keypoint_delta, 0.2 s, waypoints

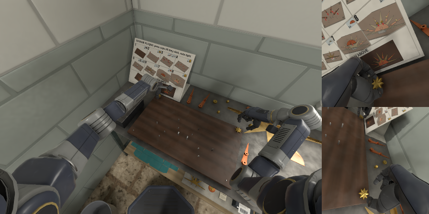R 423 589 336, 0 100 0, -51 0 86, 21, tips 16 22 124, 15 72 125, 6 43 74, -10 40 66, -21 39 60. L -16 643 584, 0 100 0, -26 0 -97, 11, tips 15 -28 124, 15 -63 125, 7 -45 64, -10 -42 56, -22 -42 51. Base. Head 0 53. Camera 681, 0 80 60, 100 0 0

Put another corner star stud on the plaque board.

R500500501498501503502501495t500500500i500500500m500500500r500500500l500500500 L499507500503500511497500489t501488497i502511497m500500499r500500500l500500500 B500500500
